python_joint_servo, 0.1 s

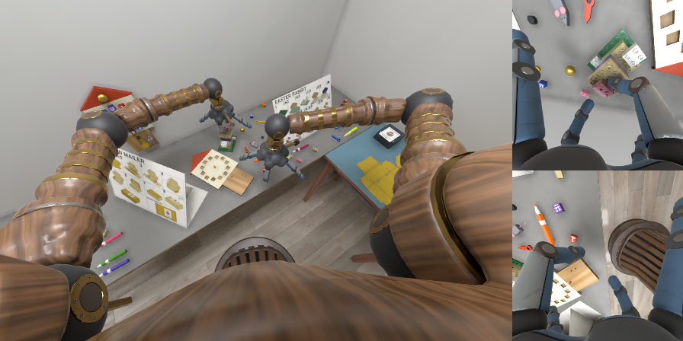R joints 49 81 -110 130 70 -81 -66, 483 -150 159, 0 0 -100, -87 50 0, 71, tips 0 -45 179, 146 0 158, 0 45 179, -146 0 157. L joints 20 76 -98 71 71 -67 37, 840 31 123, 21 -7 -97, -92 31 -23, 45, tips 0 41 185, 140 0 163, 0 -24 179, -145 0 159. Torso joints 390. Base. Camera 103 -13 857, 48 -9 -87, -18 -98 0
right.servo_j([0.861, 1.410, -1.919, 2.271, 1.213, -1.413, -1.153])
right.gripper.move(0.071)
right.move_thumb(0.000, -0.045, 0.179)
right.move_index(0.146, 0.000, 0.158)
right.move_middle(0.000, 0.045, 0.179)
right.move_ring(-0.146, 0.000, 0.157)
left.servo_j([0.350, 1.326, -1.708, 1.241, 1.236, -1.176, 0.644])
left.gripper.move(0.045)
left.move_thumb(0.000, 0.041, 0.185)
left.move_index(0.140, 0.000, 0.163)
left.move_middle(0.000, -0.024, 0.179)
left.move_ring(-0.145, 0.000, 0.159)
torso.move(0.390)
base.move(0.000, 0.000, 0.000)

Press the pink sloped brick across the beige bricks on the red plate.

right.servo_j([0.861, 1.408, -1.921, 2.271, 1.210, -1.413, -1.152])
right.move_index(0.145, 0.000, 0.159)
right.move_ring(-0.146, 0.000, 0.158)
left.servo_j([0.363, 1.344, -1.711, 1.272, 1.242, -1.179, 0.660])
left.gripper.move(0.048)
left.move_thumb(0.000, 0.042, 0.185)
left.move_index(0.146, 0.000, 0.157)
left.move_ring(-0.146, 0.000, 0.158)
